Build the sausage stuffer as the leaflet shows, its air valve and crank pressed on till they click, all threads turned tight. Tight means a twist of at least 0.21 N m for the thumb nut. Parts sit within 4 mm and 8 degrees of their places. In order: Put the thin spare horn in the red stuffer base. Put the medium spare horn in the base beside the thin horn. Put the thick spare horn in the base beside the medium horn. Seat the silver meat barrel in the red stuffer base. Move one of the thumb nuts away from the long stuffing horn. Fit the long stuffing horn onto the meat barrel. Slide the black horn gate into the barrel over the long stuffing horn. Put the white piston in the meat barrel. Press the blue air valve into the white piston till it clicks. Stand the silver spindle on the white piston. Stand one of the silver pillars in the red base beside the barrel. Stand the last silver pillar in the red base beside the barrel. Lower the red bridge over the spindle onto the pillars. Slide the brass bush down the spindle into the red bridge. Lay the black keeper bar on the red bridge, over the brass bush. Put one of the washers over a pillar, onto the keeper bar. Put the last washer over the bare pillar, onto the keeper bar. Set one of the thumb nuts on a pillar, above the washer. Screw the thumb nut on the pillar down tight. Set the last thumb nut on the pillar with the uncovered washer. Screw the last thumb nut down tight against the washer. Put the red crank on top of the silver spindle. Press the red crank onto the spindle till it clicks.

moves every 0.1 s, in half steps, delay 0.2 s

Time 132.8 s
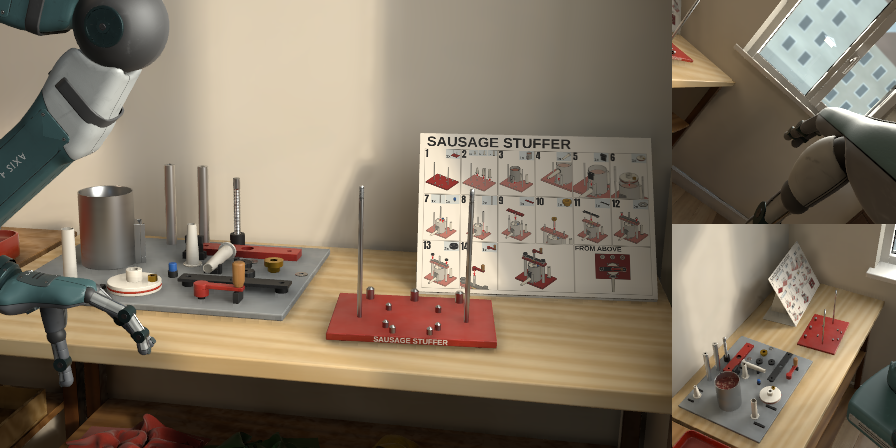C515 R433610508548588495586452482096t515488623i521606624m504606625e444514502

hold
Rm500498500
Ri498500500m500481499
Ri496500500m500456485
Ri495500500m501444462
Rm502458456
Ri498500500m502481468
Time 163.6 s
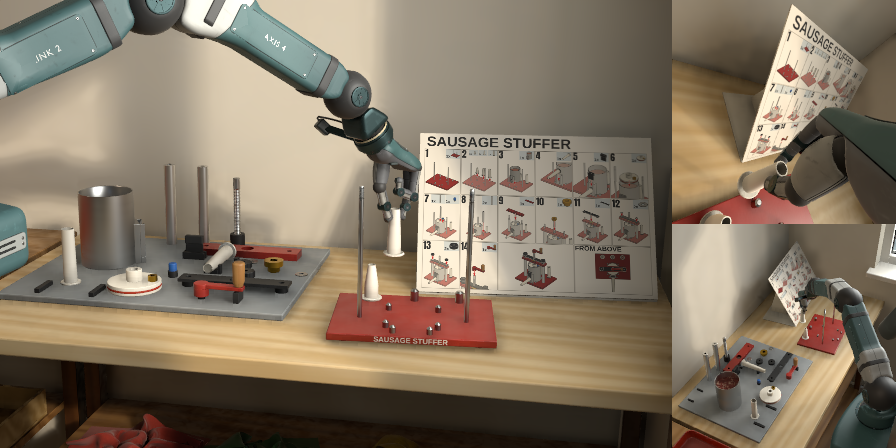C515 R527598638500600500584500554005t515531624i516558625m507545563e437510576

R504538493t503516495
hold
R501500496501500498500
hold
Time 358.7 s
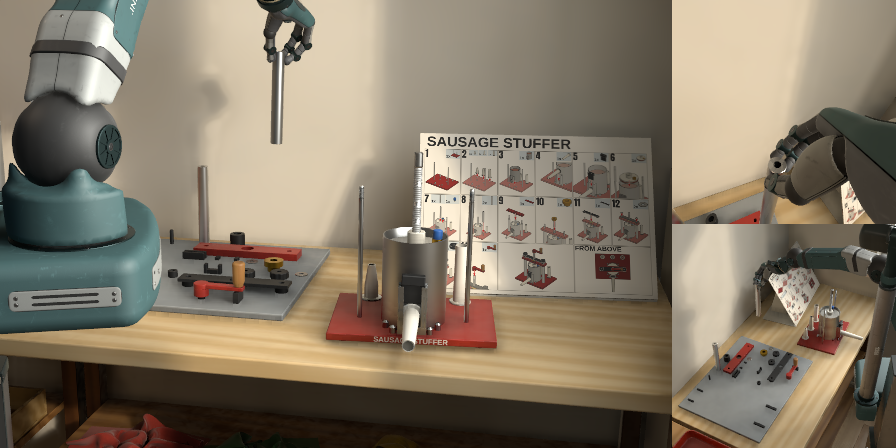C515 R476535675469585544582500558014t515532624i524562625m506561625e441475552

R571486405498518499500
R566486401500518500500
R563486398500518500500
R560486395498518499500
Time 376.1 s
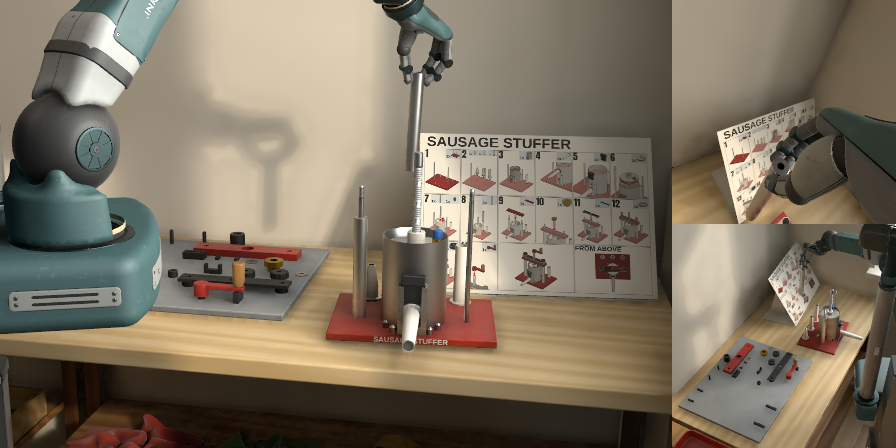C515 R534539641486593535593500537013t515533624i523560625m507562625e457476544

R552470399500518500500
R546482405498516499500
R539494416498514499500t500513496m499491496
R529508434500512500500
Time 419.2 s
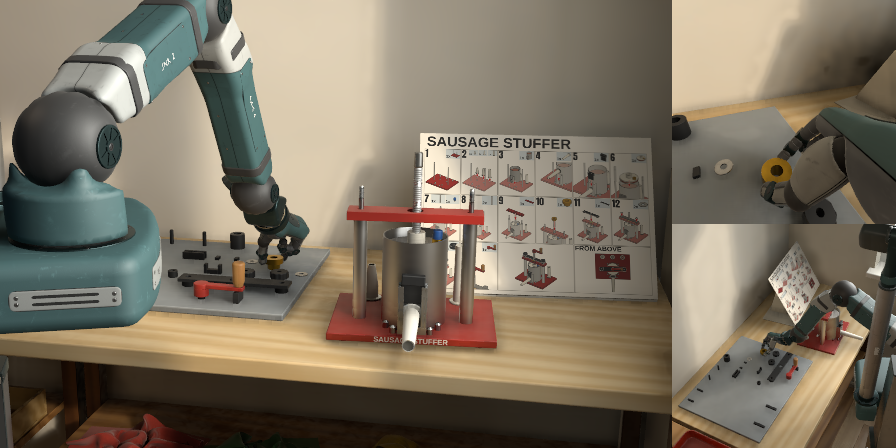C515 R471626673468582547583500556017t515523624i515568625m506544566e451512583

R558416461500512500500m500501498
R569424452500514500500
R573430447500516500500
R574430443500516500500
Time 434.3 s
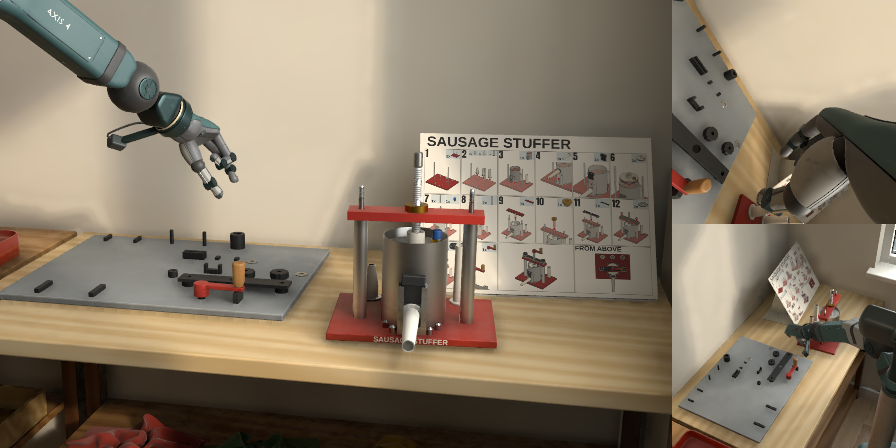C515 R454583629547588504528481594030t515516624i515578625m506543574e374495543

R500582548485476481500
R496592553486474479500
R494592553486474477500
R495596549486474477500
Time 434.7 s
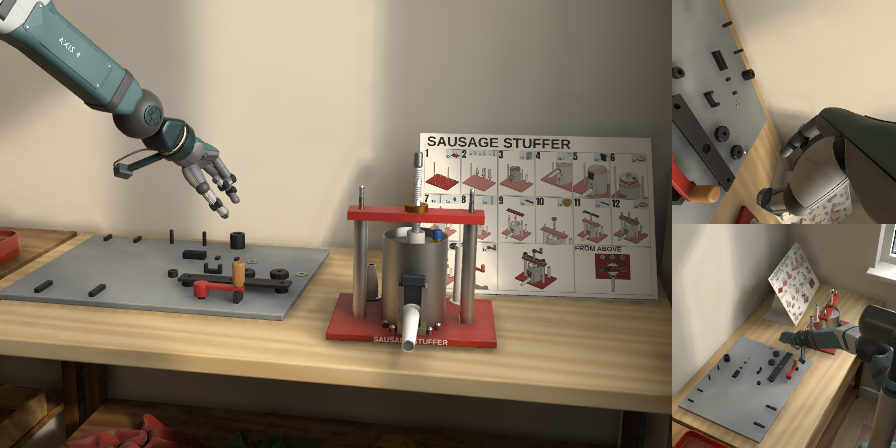C515 R455593635553584503517485597030t515516624i515578625m506543574e376506549

R494594540486476477500
R494582525489482482500
R496562511493488487500
R497534503498494493500
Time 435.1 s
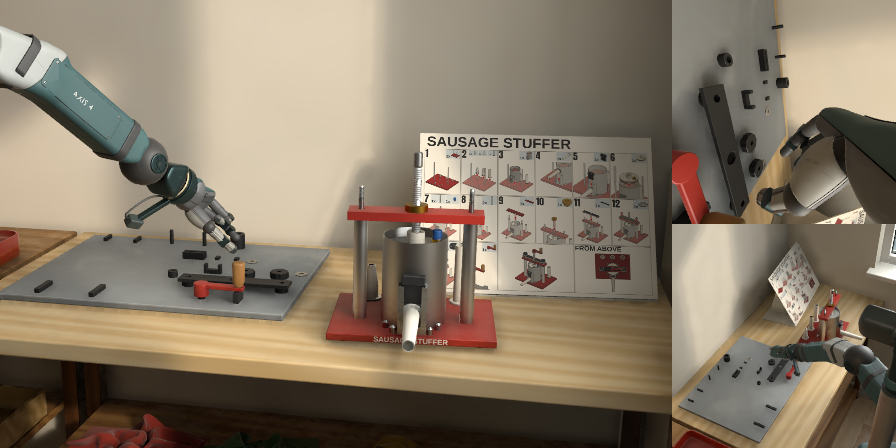C515 R454614646566575505496496600030t515516624i515578625m506544574e379524557

hold
hold
hold
hold
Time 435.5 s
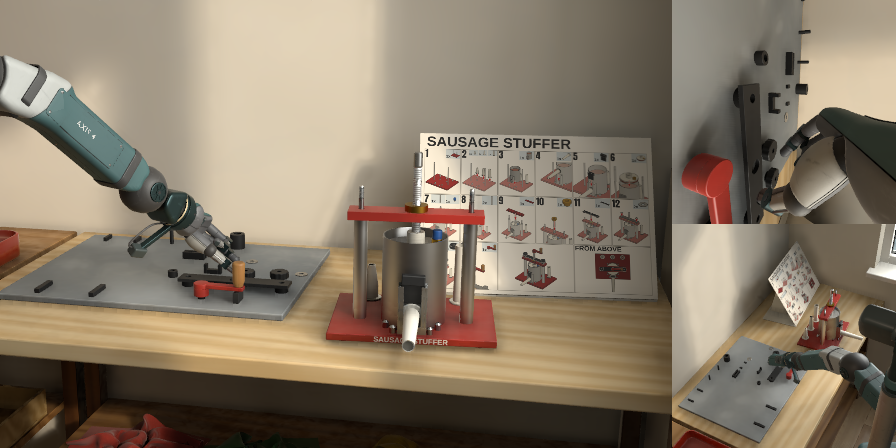C515 R454622648570571507490500600030t515516624i515578625m506543574e379531559

hold
R501500498
hold
R501498498
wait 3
R501518498
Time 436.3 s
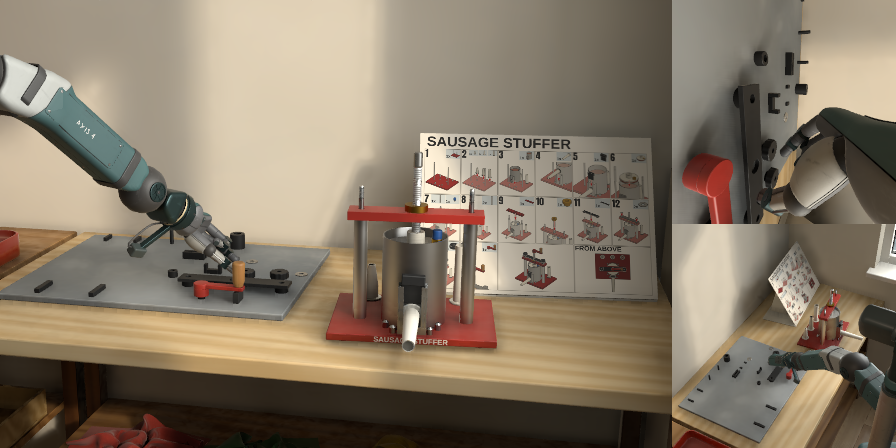C515 R454622648570571507490500600030t515516624i515578625m506544574e379531559

R501534498
R501540498
R500532500
R500516500
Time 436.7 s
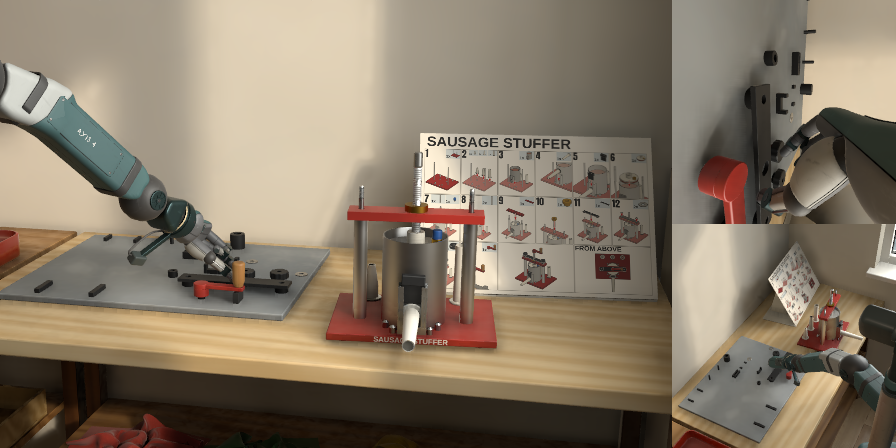C515 R454626647570571507490500600030t515516624i515578625m506544574e379534559

hold
R500498500
Rt500505500i500495500
R500500500
Rt500505500
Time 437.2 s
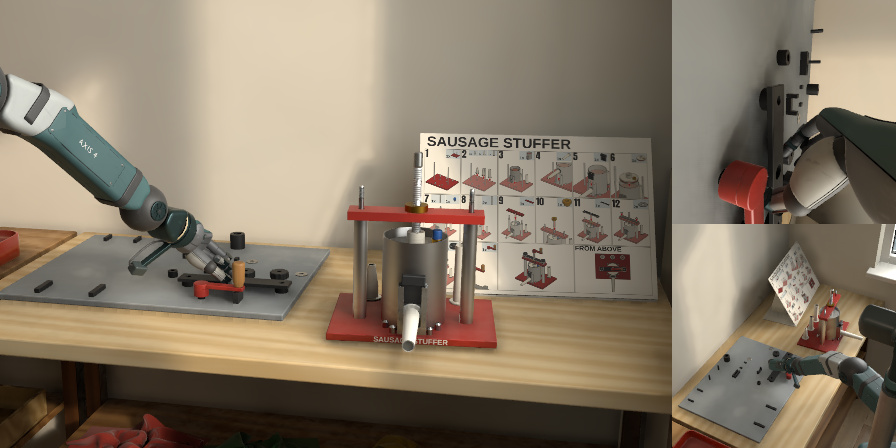C515 R454630647570571507490500600030t515516624i515578625m506544574e380537559

Rt500504500i500496500
Rt500504500i500496500
hold
Rt500504500i500496500
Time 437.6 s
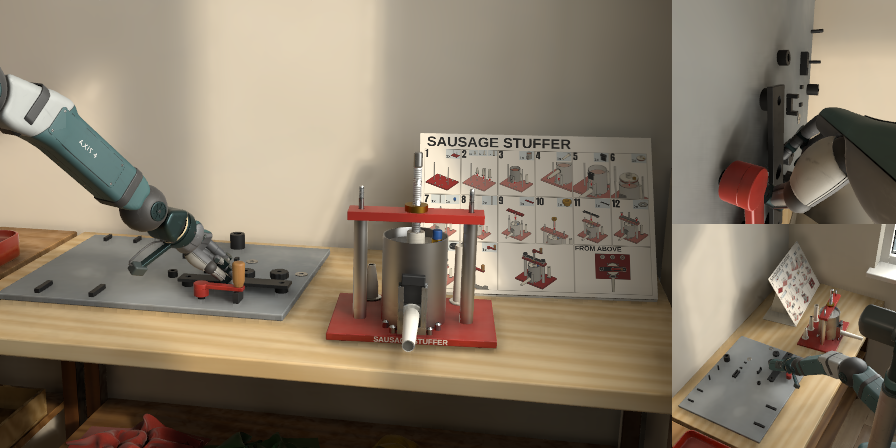C515 R454630647570571507490500600022t516521624i515573625m506543574e380537559

Rt500499500i500496500
Ri500499500
Rt500509498i501492498m500500499
Rt501520495i502483495m500500497
Rt502527492i504476492
Rm500500497
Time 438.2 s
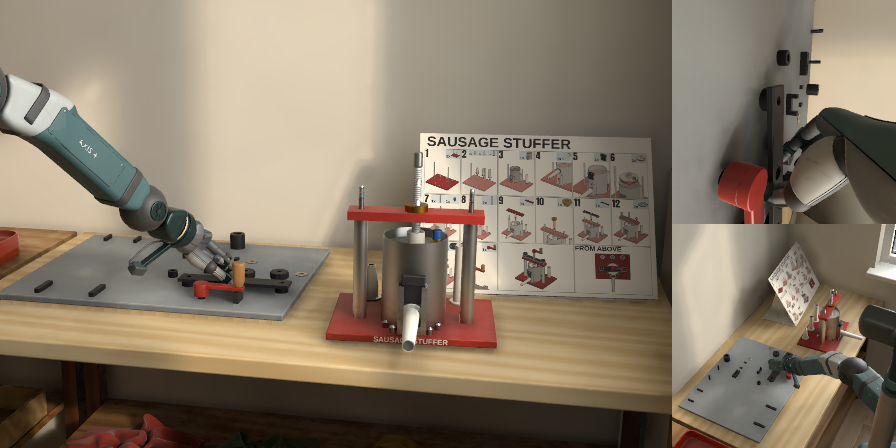C515 R454630648570571507490500600018t516523624i515569625m506543574e380537559

Ri503476491m500500497
Rm500500497
Rm500500497
Ri504477492m500500497
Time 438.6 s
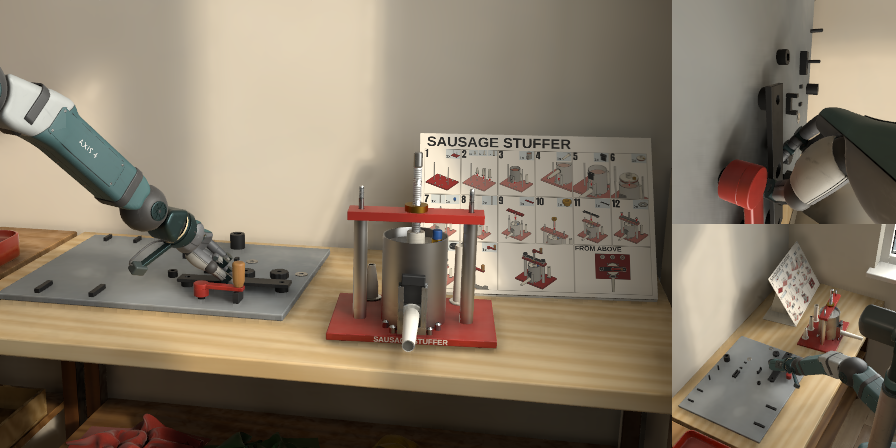C515 R454630647570571507491500600015t516526624i517568625m507544570e380537559

R500496500
R500476500t502525492m500500497
R498452499
R496424492500500500500
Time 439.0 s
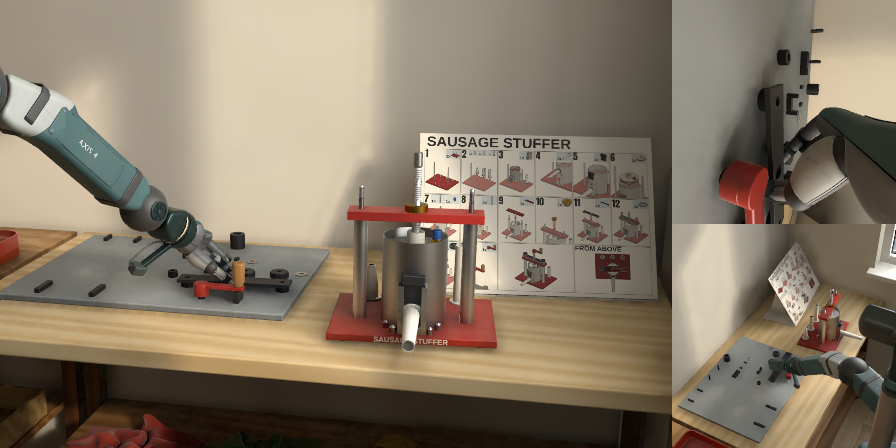C515 R454630647570571507491500600015t516525624i515567624m507544566e380537559

R494406486m500501498
R493396477
R490394470
R488394465499502502500
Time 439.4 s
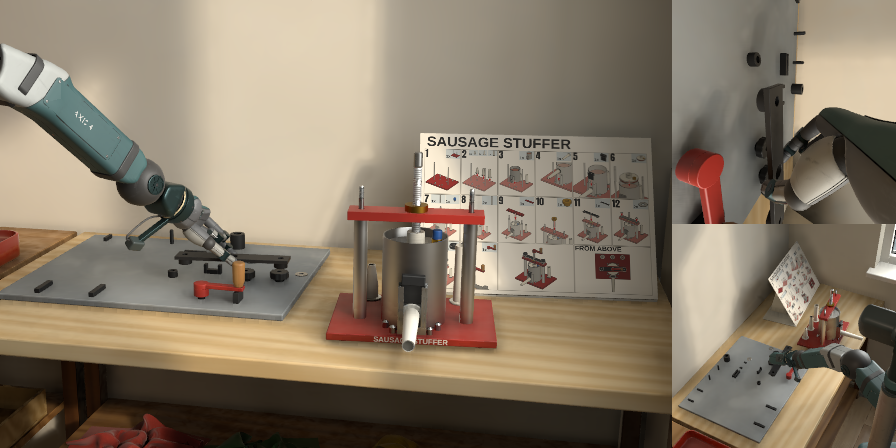C515 R454616646571571507490500600015t516525624i515567624m507544564e378525558

R488394463
R488394463
R490394464498502499500
R490396465
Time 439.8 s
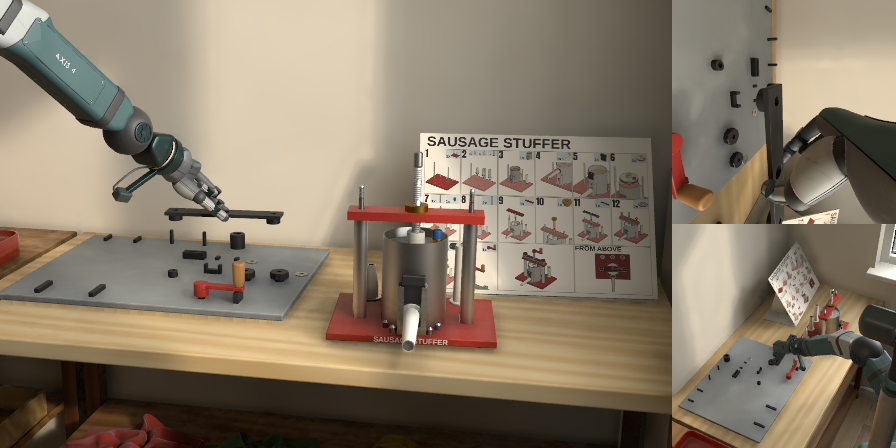C515 R451595640570571506491500600015t516525624i515567624m507545563e374506551

R489400467
R490418472
R493440477499502502500
R498466487
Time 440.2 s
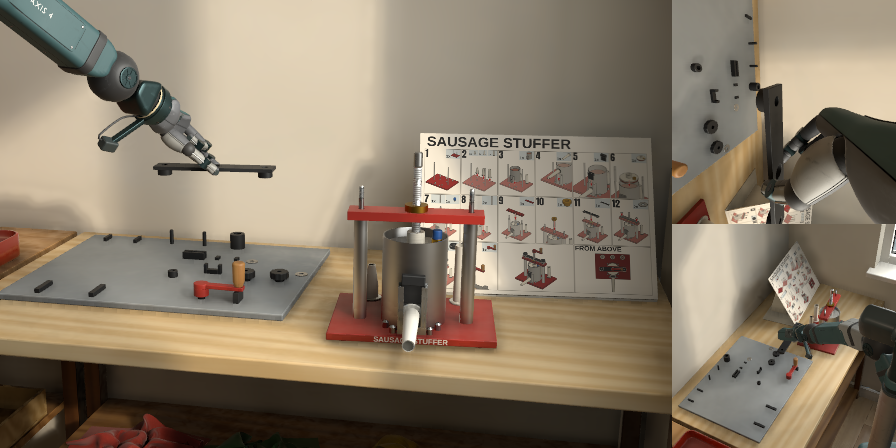C515 R448574633571570506492500600015t516525624i515567624m507545563e368491542

hold
hold
hold
hold
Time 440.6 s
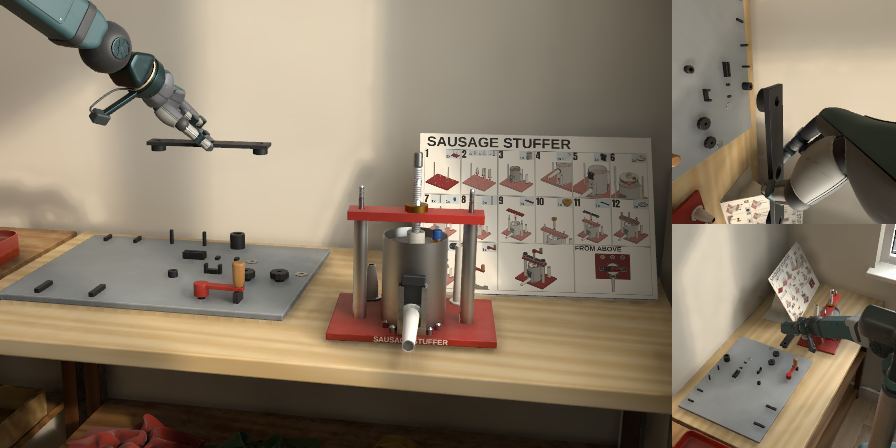C515 R447566630570571505493500600015t516525624i515567624m507545563e365486538

B504500500
B512500500
B522500500
B531500500
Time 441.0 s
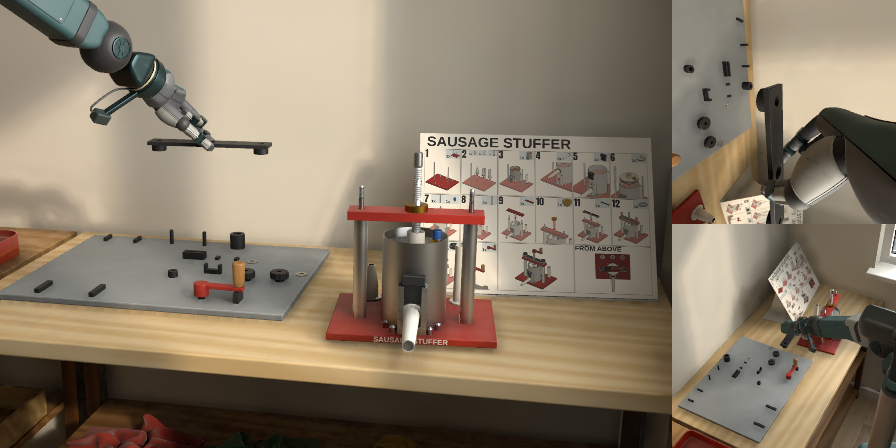C515 R447566630570571505493500600015t516525624i515567624m507545563e366486539

B540500500
B547500500
B554500500
B560500500
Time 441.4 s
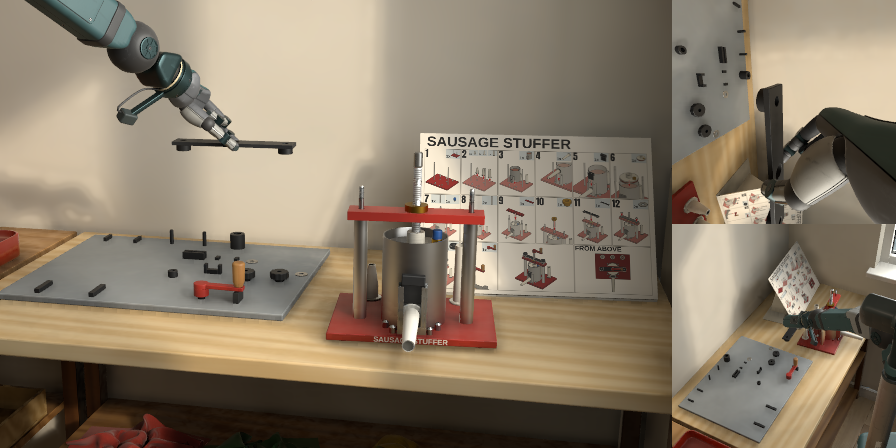C515 R459566631571571504493500600015t516525624i515567624m507545563e378486540

B566500500
B570500499
B573500499
B574500499
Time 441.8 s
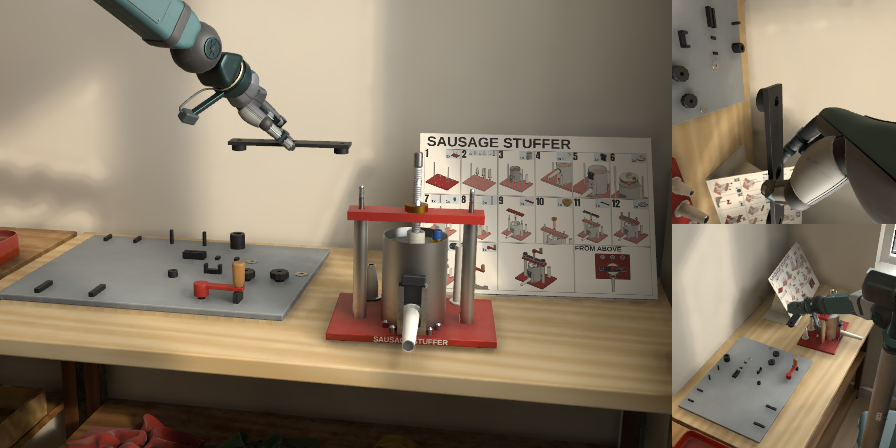C515 R483566634570571504493500600015t516525624i515567624m507545563e401486542

B575500499
B575500499
B573500499
B570500499
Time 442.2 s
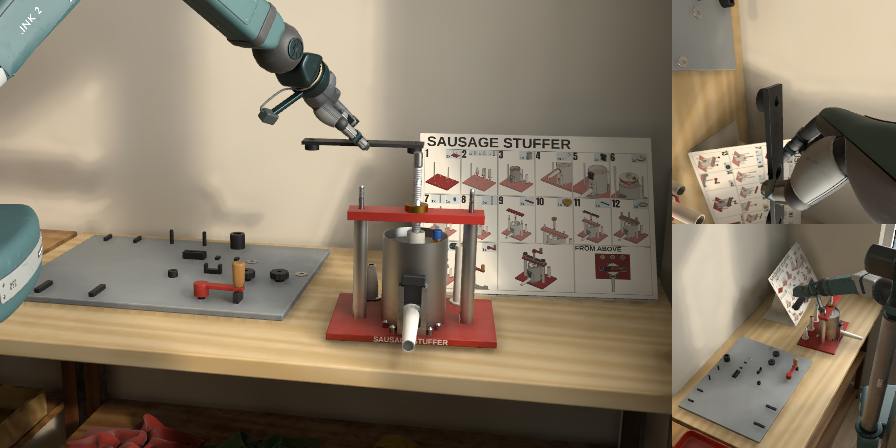C515 R513566637570571504493500600015t516525624i515567624m507545563e431486545

B565500500
B560500500
B554500500
B547500499
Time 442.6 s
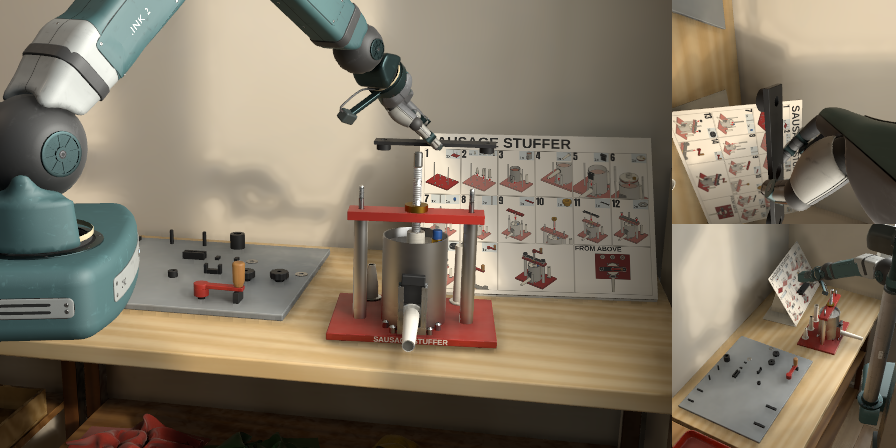C515 R543566639570571504494500600015t516525624i515567624m507545563e460486548

R498498499 B539500499
B530500499
B522500500
B512500500
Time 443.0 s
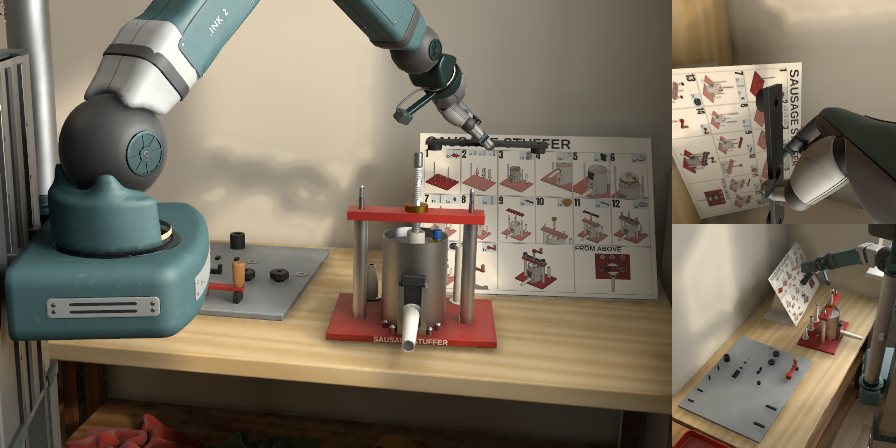C515 R561566641570571504494500600015t516525624i515567624m507545563e480486550

B504500504
B500500517
B500500533
R497500501 B500500542
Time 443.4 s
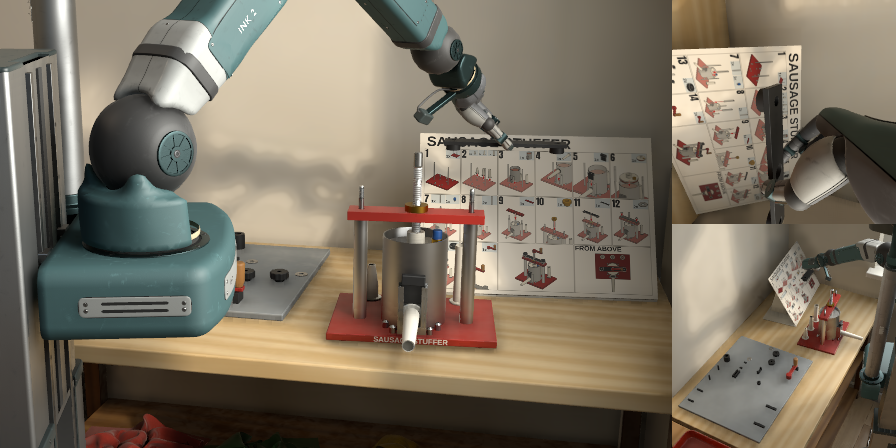C515 R568566642570571504494500600015t516525624i515567624m507545563e486486551

B500500537
B500500521
hold
R505498497
